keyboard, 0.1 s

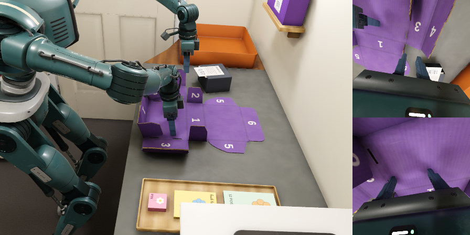R 36 722 891, 16 99 0, 1 0 100, 82. L 79 598 1092, 6 99 -9, 0 9 100, 25. Base. Camera 738, 4 61 79, 100 -7 0

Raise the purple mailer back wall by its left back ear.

R> x1 L> d18 f6 s7 l1 x25
